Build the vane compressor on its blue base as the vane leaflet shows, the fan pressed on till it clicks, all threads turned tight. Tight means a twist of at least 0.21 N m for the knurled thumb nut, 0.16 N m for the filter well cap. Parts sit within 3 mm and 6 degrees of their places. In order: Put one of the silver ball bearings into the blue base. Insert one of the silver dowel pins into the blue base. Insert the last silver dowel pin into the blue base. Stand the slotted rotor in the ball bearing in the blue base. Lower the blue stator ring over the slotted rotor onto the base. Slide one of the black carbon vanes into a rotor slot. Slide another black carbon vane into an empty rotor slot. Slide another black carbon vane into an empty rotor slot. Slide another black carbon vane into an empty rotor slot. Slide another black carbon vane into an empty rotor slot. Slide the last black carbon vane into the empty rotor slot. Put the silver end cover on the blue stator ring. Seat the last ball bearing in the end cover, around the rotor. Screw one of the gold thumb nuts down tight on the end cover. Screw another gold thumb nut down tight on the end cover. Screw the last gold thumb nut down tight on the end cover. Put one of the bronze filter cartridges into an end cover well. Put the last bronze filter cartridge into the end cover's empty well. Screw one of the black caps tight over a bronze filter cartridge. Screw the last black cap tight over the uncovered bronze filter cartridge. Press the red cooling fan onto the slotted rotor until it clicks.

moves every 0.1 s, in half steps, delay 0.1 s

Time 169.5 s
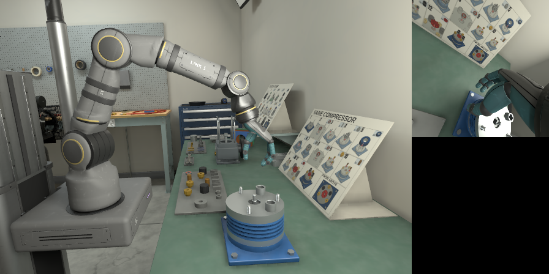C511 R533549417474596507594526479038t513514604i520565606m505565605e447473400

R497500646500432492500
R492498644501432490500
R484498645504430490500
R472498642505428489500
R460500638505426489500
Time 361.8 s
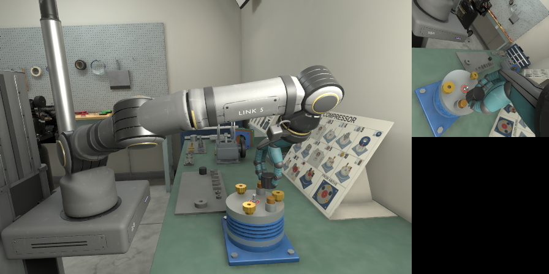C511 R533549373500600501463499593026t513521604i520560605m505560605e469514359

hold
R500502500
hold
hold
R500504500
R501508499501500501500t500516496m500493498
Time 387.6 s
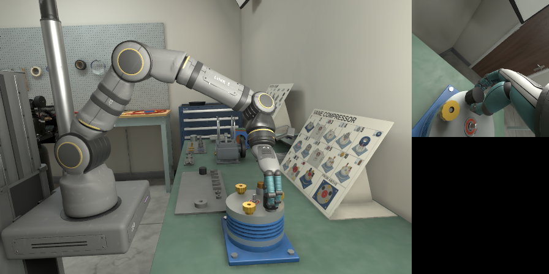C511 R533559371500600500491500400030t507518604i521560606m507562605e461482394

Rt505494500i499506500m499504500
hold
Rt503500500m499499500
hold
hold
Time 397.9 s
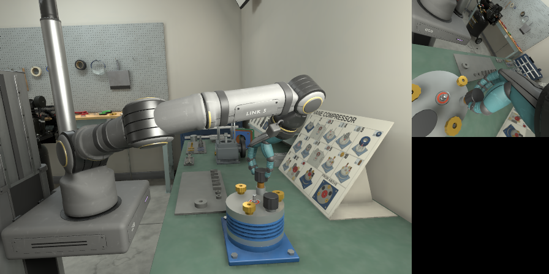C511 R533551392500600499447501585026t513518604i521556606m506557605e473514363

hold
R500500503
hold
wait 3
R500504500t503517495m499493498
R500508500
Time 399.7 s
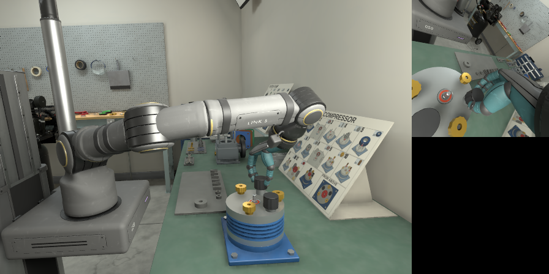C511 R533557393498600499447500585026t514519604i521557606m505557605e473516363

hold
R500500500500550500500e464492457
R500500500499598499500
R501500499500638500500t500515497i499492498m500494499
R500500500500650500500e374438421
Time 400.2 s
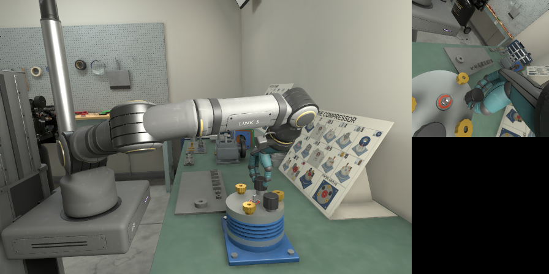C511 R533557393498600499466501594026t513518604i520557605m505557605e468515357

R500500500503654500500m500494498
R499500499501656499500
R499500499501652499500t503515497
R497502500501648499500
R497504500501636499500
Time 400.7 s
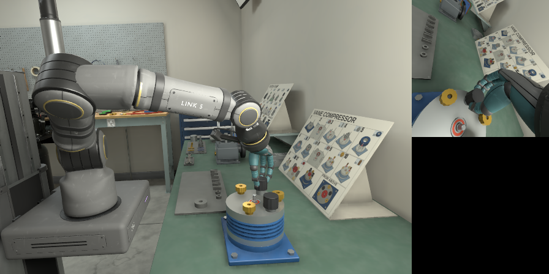C511 R533557393498600500567501574026t511518604i521556605m505557606e444496350

R497506500501624499500
R497504500500614500500
R497502500500608500500
R497500500499606499500
R499498499500610497500t506513497m500492498
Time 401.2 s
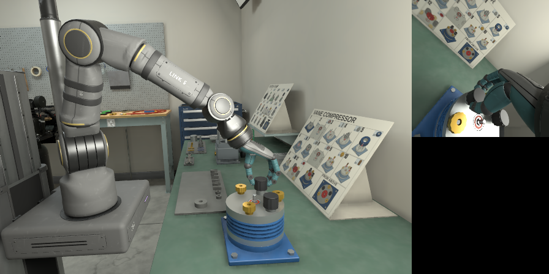C511 R533558393499600502600502494025t510519604i521557605m505558605e439472384

R499498499499624499500e539510532
R500500500497640497500
R500500500496650499500
R501500501496654499500
R501500501497654500500
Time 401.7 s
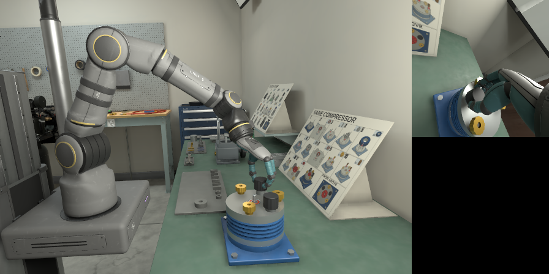C511 R533557392502600502548501412026t514519604i521558606m505558606e448474393

R500500503499656501500
R500500503499656501500e606592513
R500500503499644501500
R500500503500606503500
R500500503500562503500t501509498i498493498m500495498
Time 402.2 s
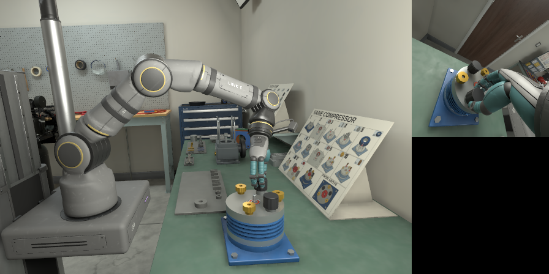C511 R533557392502600499445501416026t513519604i521557606m505558606e469490395

R500498500500530503500t500503500i499498500m500498500
Rt500499500i500501500m500501500
R500498500500498500500t500499500i500501500m500502500
R500500500500478500500t500498500i500502500m500502500
R500500500500434500500t500498500i500502500m500502500
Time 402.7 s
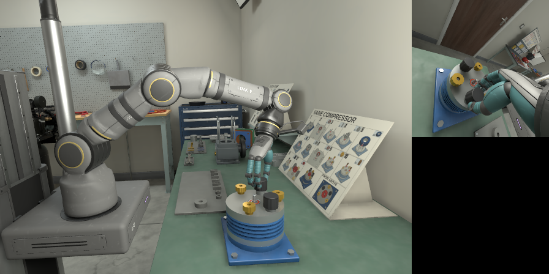C511 R533557393501600499431500428030t513517604i521559606m505560606e474495396

R500500500500390500500t500494500i500508500m500507500
R500498500500358500500t500495500i500506499m500506499e413414487
R499498499500348500500t500498500i499504499m500504499
R499498499500344500500
R497498500500344500500
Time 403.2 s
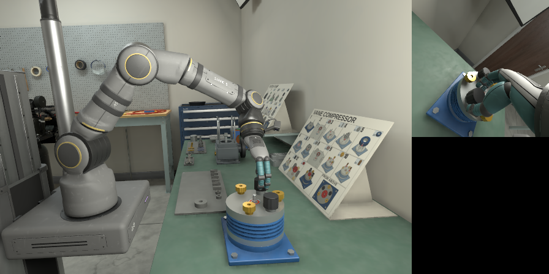C511 R533558392501600500507500400040t513513604i520566605m505566605e462483395

R497498500500344500500
R497498500500348500500
R499500499500364500500
R501500499501382499500
R503500497501394499500e479502441
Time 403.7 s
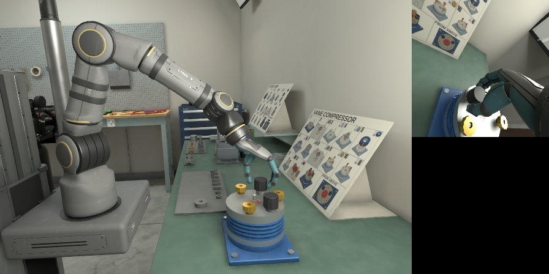C511 R532558393499600500591501459040t513513604i520566605m505566605e441472392

R506500497501394499500
R506496497501392499500
R506490497504382498500
R506488497506370497500
R506488494506356497500
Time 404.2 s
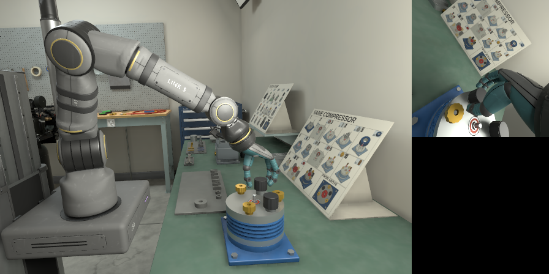C511 R532558393498600498593502536040t513513604i520566605m505566605e439477372

R506492494504348498500
R503498494503344500500
R500502497504344501500
R499504499503344503500t500505500i500496500m500496500
R500504500503344503500t500506500i500495500m500495500
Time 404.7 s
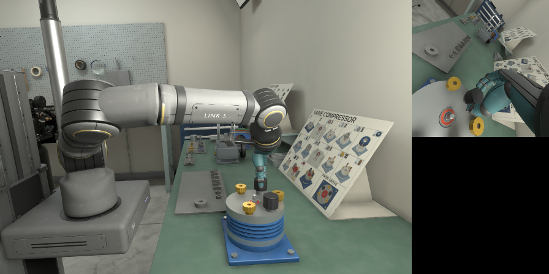C511 R533557392502600499512501599040t513513604i520566605m505566605e453506349

R499502501502362504500
R499502501502408504500t500505500i500496500m500495500
Rt499501500i500496500m500495500
R496500499t499499500i500496500
Rt499501500i500501500m501500500
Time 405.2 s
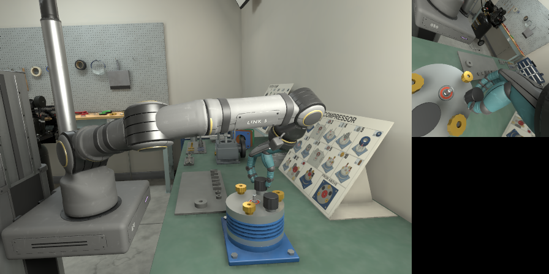C511 R533557393501600501442500582029t513518605i520560605m505559605e473516363

Rt500508498i500499499m500499499
Rt501514497i499497499m500497498
Rt502516496i499494499m499494498
R500500500500518500500t502514497e491504483
R500500500500564500500
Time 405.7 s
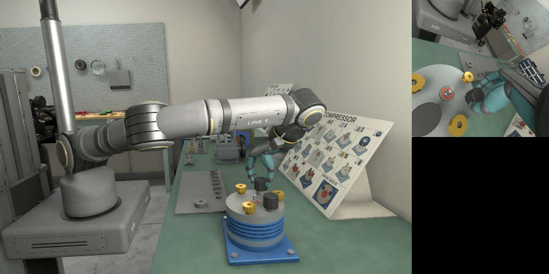C511 R533557392500600501442500581027t512519604i520559605m505559605e473516363

R500500500500610500500
R500498500500642500500e385450410
R499498501501654501500
R499498501503656500500
R499500501503658500500
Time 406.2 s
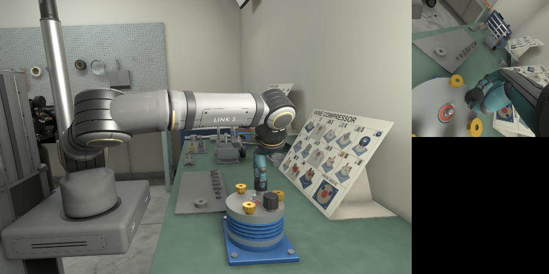C511 R533557392500600499520501598027t513519604i520559605m505558605e457509350

R499500501501656499500
R499502501501650499500
R499504501501636499500
R499504501501620499500
R500502500500610500500
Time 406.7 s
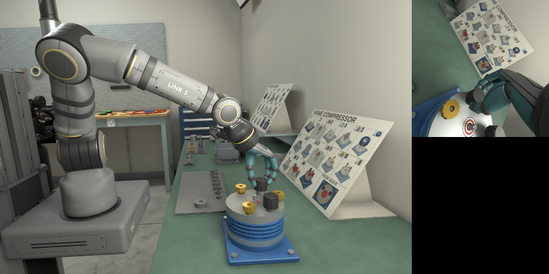C511 R533558393499600499592501539027t511519604i520559605m505559605e440481365

R500500500500604500500t505513497
R500496500499604499500
R500496500499608499500
R501496499497624497500e542512526
R501496499497640497500
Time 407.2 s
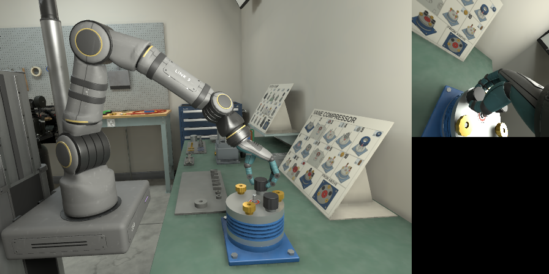C511 R532558393498600501590502457026t513521604i520560605m505560605e440471392

R503496500496652499500t503511498i499492499m500492498
R503496500496656499500
R503496500497658500500
R500498500497658500500
R500498500497658503500
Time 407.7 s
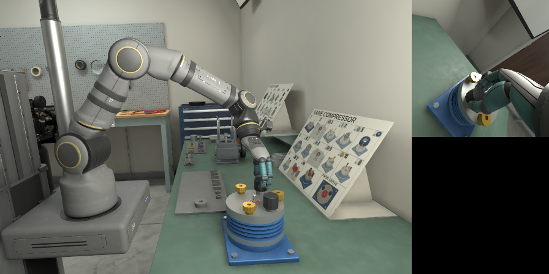C511 R533558392500600501505501400027t514519605i520559606m505558605e457480395

R499498501497644503500e591592509
R499498501497602503500t502513496i499495498m500495498
R500498500499560501500t501509498i499496499m500496499
R500496500500528500500t500502500i500499500m500499500
Rt500499500i500500501m500501500
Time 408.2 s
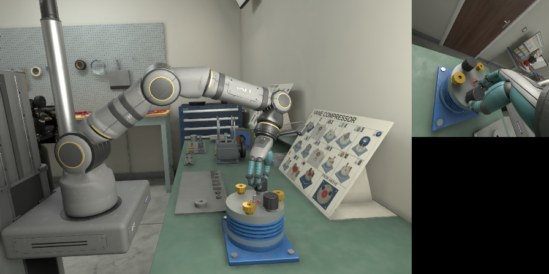C511 R533558393500600500434500425027t514520604i520559605m505559605e474495397

R500496500500498500500t500498500i500501500m500501500
R500498500500474500500t500498500i500502500m500502500
R500500500500428500500t500497500i500502500m500502500
R499500499500386500500t500495500i500506500m500506500
R499498499500356500500i500504500
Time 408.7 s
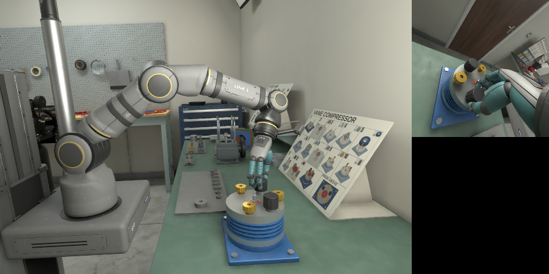C511 R533558393500600500440500420032t513517605i520562606m505561606e472493397

R499498499500346500500t499497500m501503500e398414483
R499498499500344500500
R497498500500344500500
R499498501500344500500
R499498501500350500500
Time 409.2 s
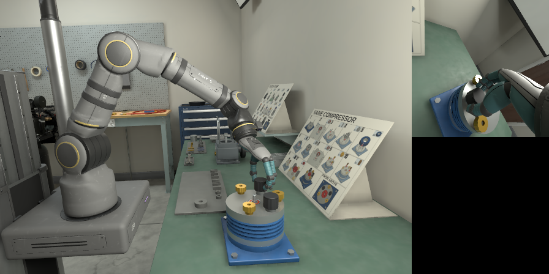C511 R533558393499600500552500414040t513513605i520566606m506566606e452476394

R499500499501368499500
R499498499501384499500
R501500496501398499500e477500448
R504500496501400499500
R506498497503398497500
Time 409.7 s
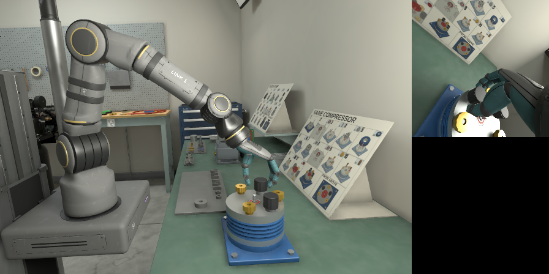C511 R532558393498600498599501488040t513513605i520566606m506566606e439471390

R507492498504392498500
R507488498506376497500
R506488497504362498500
R503492494506350500500
R503496494504346501500
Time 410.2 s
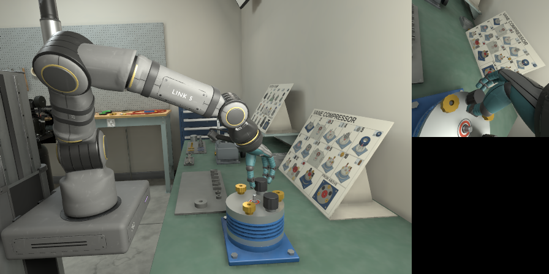C511 R533558393500600498574501567040t513513605i520566606m506566606e441486359

R501500496504344501500
R500502497503344503500t500505500i500495500m500496500
R500504497503342503500t500506500i500494500m500494500
R499502499502354504500t500506500i500493500
R499502501502398504500t500505500i500493500m500494500
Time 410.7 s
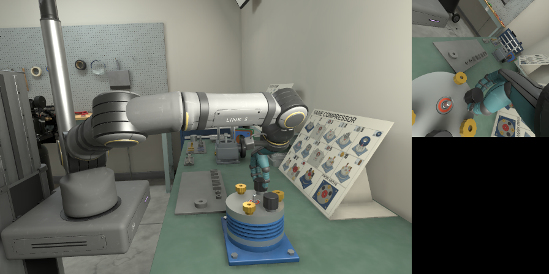C511 R533558392502600500472501596032t513517605i520561606m506561606e463510354

R496500502500446506500t500505500i500497500m500494500
Rt500500499i500498499m500494500
Rt500504499i500495499m500499499
Rt501510498i499492498m500497498
R500500497500502500500t501515497i499492498m500496497
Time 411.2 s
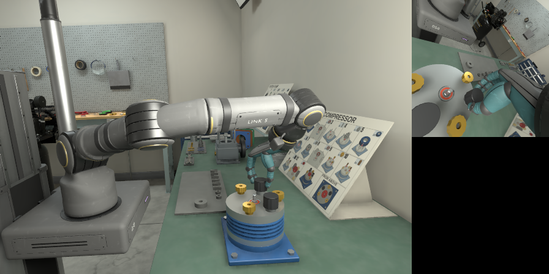C511 R533558393500600500441500581028t513517605i520558606m506557606e473515364

R500500497500532500500m500495498e477498469
R501500499500580500500
R500498500500624500500t502514497i499492498
R500498500500648500500t503515497m499494498e379440415
R499498499503656500500i498491498m499493498
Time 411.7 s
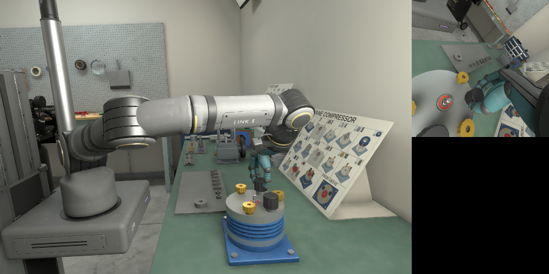C511 R533558393501600499482501598026t512519604i521558605m506558605e466513356

R499498499503658500500
R499500501503658500500
R499500501501656499500
R499502501501644499500
R497504500501628499500
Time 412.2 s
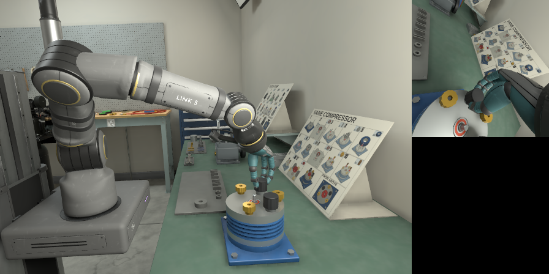C511 R533558393499600499580501559026t512519605i520557606m505557605e443490354

R497504500501612499500
R497502500500604500500
R497500500500600500500
R497498500499598499500
R497500500500604497500
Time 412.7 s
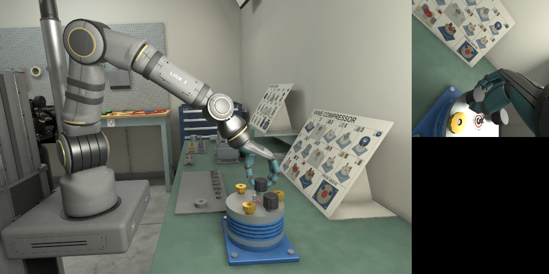C511 R533558393498600500599501485026t511520604i520558606m505558605e440472387

R500500500499622499500
R500500500499640499500t504513497e570526514
R500500500497652500500
R500500500496656499500
R501500501497658500500
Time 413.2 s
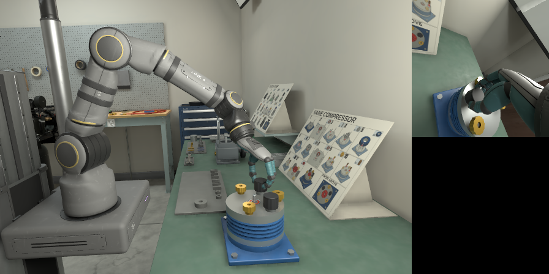C511 R533558392499600501548501412026t513519605i520558606m505558605e448474394

R501500501497658500500
R500500503499658501500
R500500503499644501500e589594508
R499500501499604501500
R499500501500560503500t502509498i499494499m500496499
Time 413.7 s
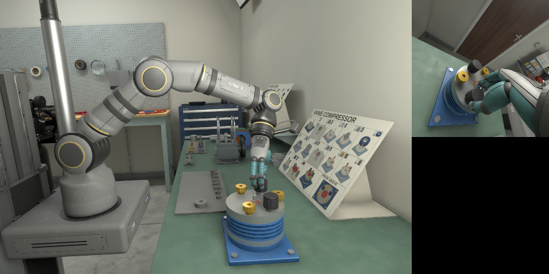C511 R533558392500600500444500417026t513519605i520558606m505558605e470490398

R500500500500528503500t500502500i500498500m500499500
Rt500499500i500501500m500501500
R500500500500498500500t500499500i500501500m500501500
R500500500500474500500t500498500i500502500m500502500
R500500500501428499500t500498500i500502500m500503500
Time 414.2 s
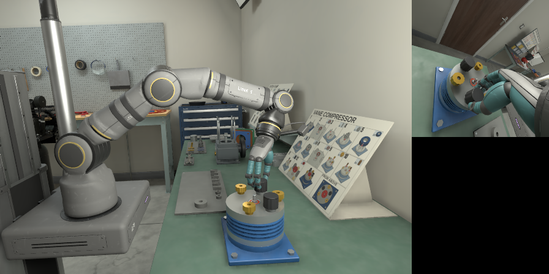C511 R533558393499600500431500428030t512517605i520560606m505559606e474496398

R500500500501386499500t500494499i499508499m500507499
R500498500500356500500t500496499i499506499
R499498501499346499500t500497500m500504500e399412484
R499498499499344499500i500501500
R497498500500344500500
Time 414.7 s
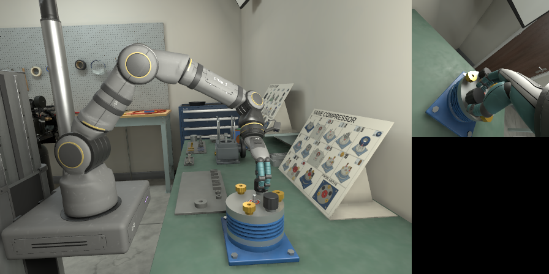C511 R533558393500600500509500400041t512513604i520566605m505566605e461482397

R497498500500344500500i500499500
R499498501500350500500i500499500
R499498499501368499500t500501500
R500498497501388499500
R503498497501400499500
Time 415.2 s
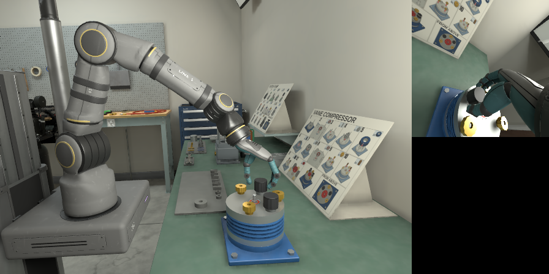C511 R532558393499600499588501452041t512512605i520566605m505566606e442472394

R504500496501404499500e491512417
R506500497503402500500
R506496497504398498500
R506490497506382497500
R506486497506366497500
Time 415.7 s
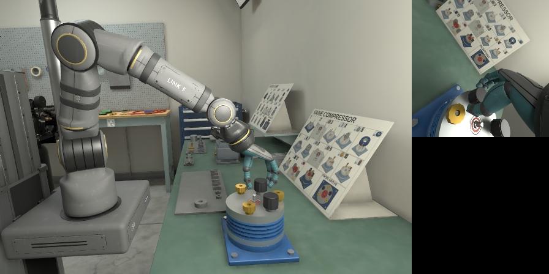C511 R532559393499600498595502530040t512513605i520565605m505566606e440475377

R506488494506352500500
R503494494506346500500
R501500496504344501500
R500502497503344503500t500502500i500498500m501497500
R500502497503344503500t500505500i500495500m501495500
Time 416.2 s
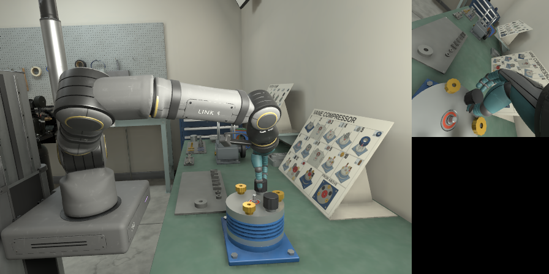C511 R533558393502600499520501598040t512513605i520565605m505566606e451502350

R499502499502350504500m500495500
R499502499502388504500t500505500i500495500m500494500
Rt500505500i500495500m500494500
Rt500499500i500495500m500494500
R497500497500494503500t500499500i501500500m500497500
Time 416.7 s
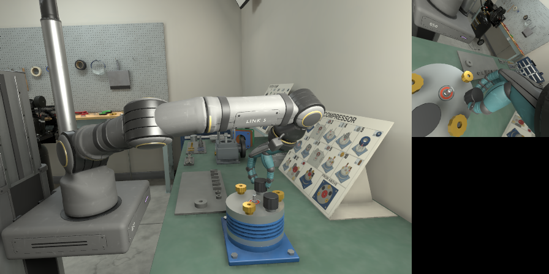C511 R533558393501600501442500582029t513518605i520560606m505559606e472514363

Rt500506499i500498500m500498499
Rt501513497i499496499m500496498
R499500499
R499500499500522500500t501516496i499493498m500493497
R500500500500570500500t502525492i499488496m499488495e449482443
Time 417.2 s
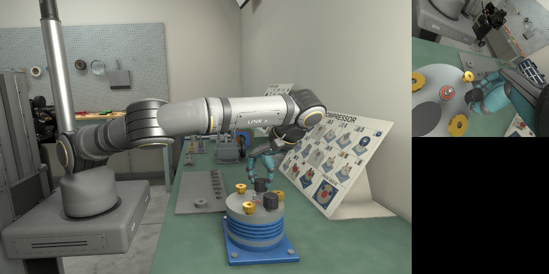C511 R533558393500600501441500581027t513519604i520559606m505558605e473515364

R500500500500616500500t503533487i498484494m499485493
R500498500500644500500t504534486i498484495m499484493
R500498500501652501500e374424438
R499498501501654501500
R499498501503656500500
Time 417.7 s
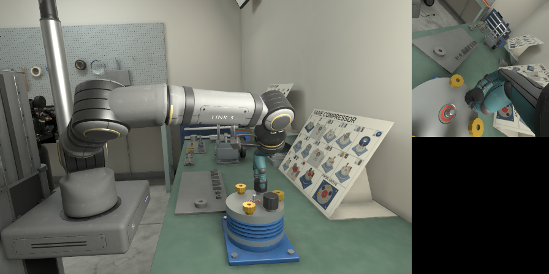C511 R533558392500600499521501598025t512520604i520558605m504557605e457506351

R499500501501656499500
R499500501501648499500
R499502501501632499500
R499504501500616500500
R500502500500604500500
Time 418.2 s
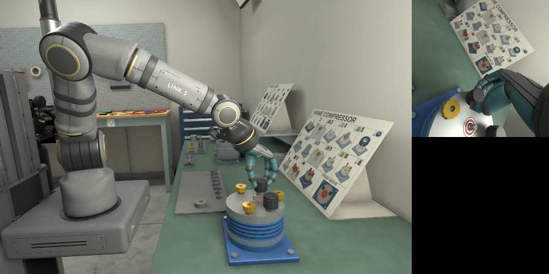C511 R533558393499600500595501531024t510520604i520557605m504558605e440479367

R500500500500598500500t508532487
R500498500499596499500
R500498500499598499500
R500500500499616499500e533508529
R500500500499634499500
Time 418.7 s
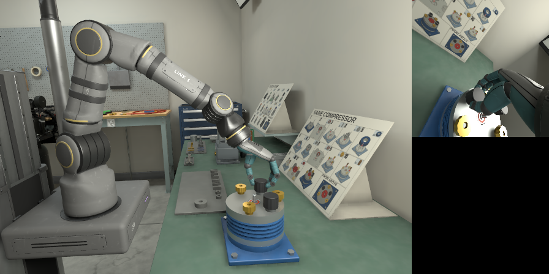C511 R533558393499600500593501462024t511521604i521558605m504558605e440471393

R500500500497648497500i497483494
R501500501496654499500
R501500501497656500500
R501500501499656501500
R500500500499656501500
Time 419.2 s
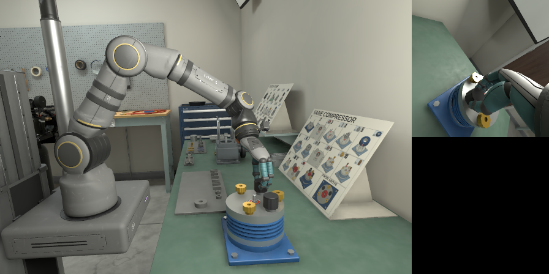C511 R533558392500600501513501401025t512520604i520558605m504557605e456478396

R500500500499648501500e595594508
R499500501499612501500
R500500500499568501500t504525491i499487496m500488495
R500498500499532501500t501509498i499495499m500496499
R500498500500514500500t500499500i500501500m500501500
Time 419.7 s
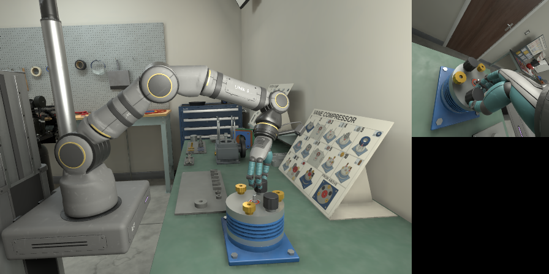C511 R533558393500600500437500422025t513520604i520558605m504557605e473494398

R500498500501500501500t500499500m500501500
R500498500501482501500t500498500i500502500m500502500
R500500500500446500500t500498500i500502500m500502500
R500500500500408500500t500494500i500505500m500506500
R499498499500382500500t500494500i500507500m501507500
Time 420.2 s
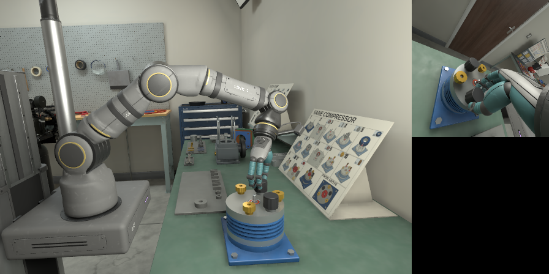C511 R533558393499600500446500416031t512517604i520561605m504561605e472493398

R499498499500372500500t500496500i500505500m501505500
R499498499500370500500i500501500m501502500
R499498501501368499500
R499498501501368499500t501501500
R499500501501368499500t501504500i500497500m500497500
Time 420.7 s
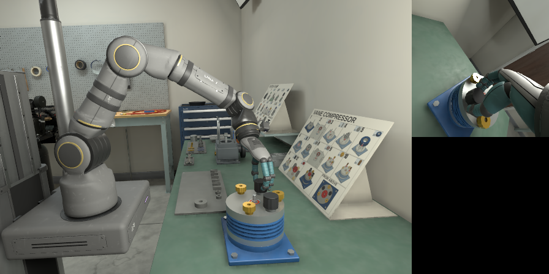C511 R533558393499600500534500406041t512512604i520566605m505566605e456478397

R500500500500370500500t500506500i500495500m500495500
R499500499500376500500t500505500i500495500
R500498497501412499500t500504500i500495500m500495500
R503496497501452496500t500504500i500499500m501500500
Rt500504500
